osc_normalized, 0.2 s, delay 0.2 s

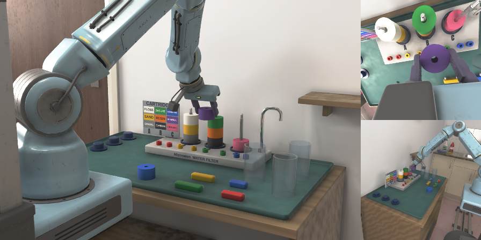R 667 -2 167, 50 0 -86, -1 -100 0, 48. Base. Camera -558 -664 445, 84 50 -22, 51 -86 0

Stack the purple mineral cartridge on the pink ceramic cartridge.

[0.148, -0.182, 0.070, 0.000, 0.000, 0.000, 0.31, 0.000, 0.000, 0.000]
